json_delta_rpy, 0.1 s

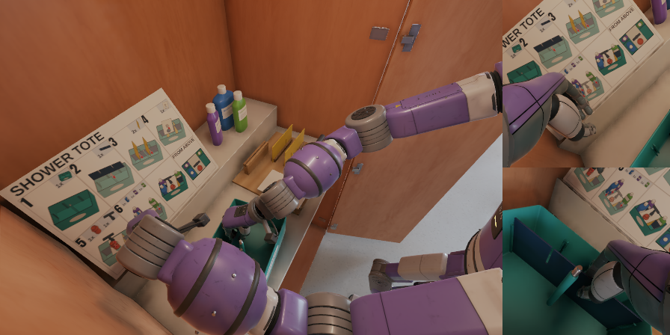R 530 185 63, 3 7 -100, 95 30 5, 1, tips 15 38 125, 20 55 126, 4 53 125, -13 49 121. L 625 321 203, 8 -2 -100, -96 26 -9, 16, tips 15 -32 125, 21 -62 125, 4 -62 125, -12 -63 122. Base. Camera 302 406 697, 39 -55 -74, -86 -51 -7

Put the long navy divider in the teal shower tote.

{"right": {"grip": 0.05, "thumb": {"thumb_x": 0.1, "thumb_y": -0.9, "thumb_z": 0.1}, "index": {"index_x": -1.0, "index_y": 0.5, "index_z": 0.0}, "ring": {"ring_x": 0.1, "ring_y": 1.4, "ring_z": -0.2}}, "left": {"grip": 0.17}}
